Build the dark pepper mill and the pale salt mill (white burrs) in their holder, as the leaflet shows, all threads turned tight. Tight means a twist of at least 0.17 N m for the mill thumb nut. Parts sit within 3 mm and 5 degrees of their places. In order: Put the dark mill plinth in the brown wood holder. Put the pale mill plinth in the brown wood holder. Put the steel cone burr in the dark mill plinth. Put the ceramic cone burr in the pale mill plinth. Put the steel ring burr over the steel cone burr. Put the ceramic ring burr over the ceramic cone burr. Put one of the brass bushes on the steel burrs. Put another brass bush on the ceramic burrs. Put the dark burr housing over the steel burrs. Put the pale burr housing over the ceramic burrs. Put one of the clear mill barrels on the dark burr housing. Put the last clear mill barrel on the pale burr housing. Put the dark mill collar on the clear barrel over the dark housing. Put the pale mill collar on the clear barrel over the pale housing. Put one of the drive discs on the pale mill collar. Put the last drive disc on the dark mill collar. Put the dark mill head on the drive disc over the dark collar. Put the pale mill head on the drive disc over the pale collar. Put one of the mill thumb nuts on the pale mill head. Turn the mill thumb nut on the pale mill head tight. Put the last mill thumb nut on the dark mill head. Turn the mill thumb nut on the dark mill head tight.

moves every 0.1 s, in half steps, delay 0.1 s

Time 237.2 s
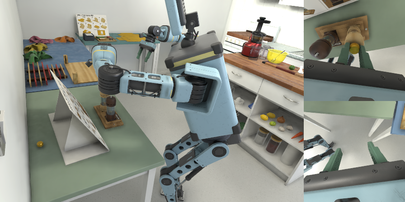C529 R495612594466586463426500567066e582583644 L450632509500600500509500600025e470584434

L500500500500544500500
hold
hold
hold
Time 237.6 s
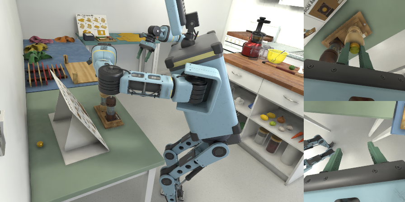C529 R495612594466586463426500567066e582583644 L450632509500600500534500594023e470584434

L500500500500528500500
L500500500500556500500
L500500500500568500500
L500500500500566500500
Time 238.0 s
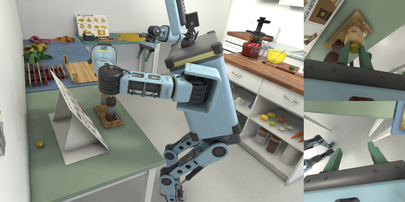C529 R495612594466586463426500567066e582583644 L450632509500600500556500583024e470585434

L500500500500542500500
hold
L501500502500504500500
hold
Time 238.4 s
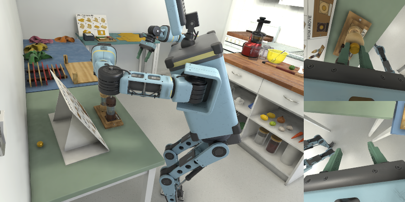C529 R495612594466586463426500567066e582583644 L450632509500600500575500566024e470585434

L500500500500500500505
L500502500500498500500e500494500
L500502500500494500500
L500502500500490500500
L500504500500490500518
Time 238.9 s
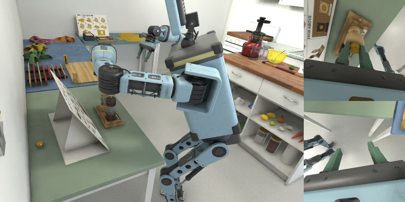C529 R495612594466586463426500567066e582583644 L450632509500600500573500568024e470584434

hold
hold
hold
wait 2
L501474497
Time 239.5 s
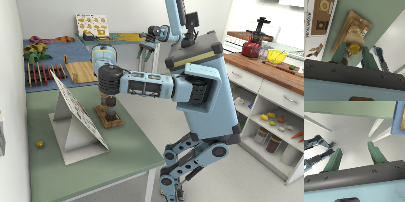C529 R495612594466586463426500567066e582583644 L450633509500600500571500571042e470584434

L505450491500496500500
L513442478499484496500
L520448464494468491500
L527456453490454487500e507460469
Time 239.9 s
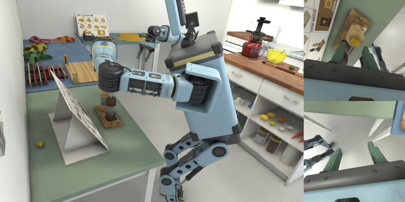C529 R495612594466586463426500567066e582583644 L452623506502600499565500576042e470579431

L534466444490444485500e510460455
L541478430493438481500e513476435
L547486419494436479500
L555494405496436478500
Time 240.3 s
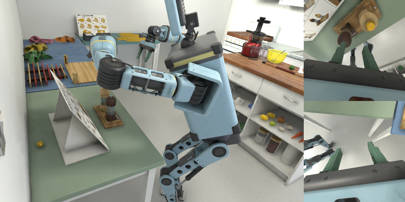C529 R495612594466586463426500567066e582584645 L460617493515599496527500596042e473573418

L559500395497436477500
L555504394502436478500
L548506399505436479500e567516375
L537510404506436478500
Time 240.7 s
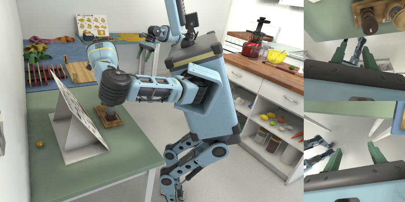C529 R495612594466586463426500567066e582584644 L472616471529595507480499598042e484577392

L526512404509436479500
L517520401510436481500
L507522398510438483500
L497528396513438484500
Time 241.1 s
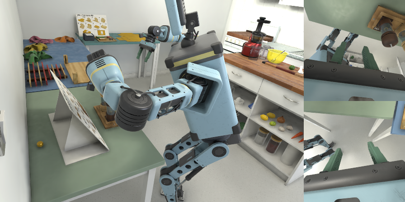C529 R495612594466586463426500567066e582583644 L477620450534589529437500577042e505583369

L490532392516436487500
L483536386517436489500
L481536387518436491500
L475532400519436494500
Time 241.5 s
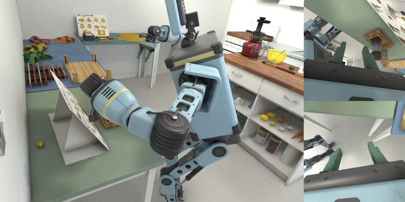C529 R495612593466586463426500567066e582583644 L474627426523581554408500540042e531587357

L471530417520436496500
L463528435519438499500e565502489
L453526446520438501500e551508493
L442526456519436503500
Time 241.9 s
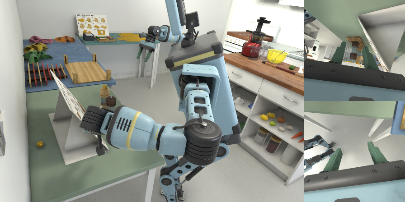C529 R495612594466586463426500567066e582584644 L467633410495571570400500493042e547587354

L431528463517436506500
L424528472518438508500
L415526482517438510500
L405530493513446510500
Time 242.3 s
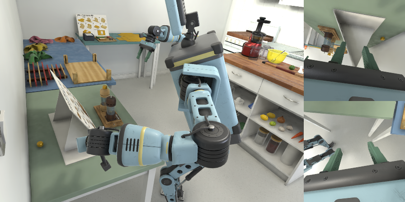C529 R495612594466586463426500567066e582583644 L452639403459560569414500448042e549588354

L398534504510458509500
L394536514507474506500
L396536524
L399536538499498503500
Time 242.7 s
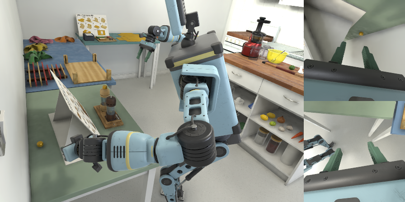C529 R495612594466587463426500567066e582583644 L431646403439553559431501428042e532590356

L401538548
L406536557
L410534566
L412534576
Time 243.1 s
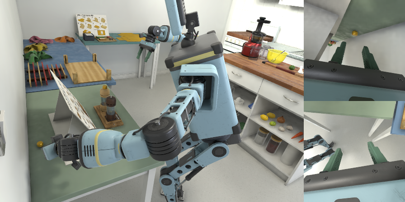C529 R495612594466587463426500567066e582583644 L410654413438553558432500427042e511595366

L416532581e411524568
L432528568e427518561
L451518550
L476510527
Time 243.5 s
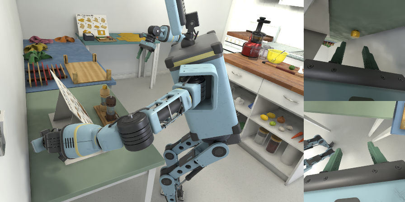C529 R495612594466587463426500567066e582584644 L394661427438553558431500427042e495599378

hold
hold
hold
L499526503
